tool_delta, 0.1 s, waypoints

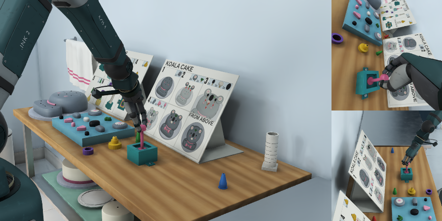R -77 372 1167, 25 97 -3, 12 0 99, 20, tips 15 29 124, 21 63 125, 4 65 125. Base. Camera 1285, 0 27 96, 100 -1 0

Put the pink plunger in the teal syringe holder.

R501500502499500500485t499508498i500496499m500496499 B500500500
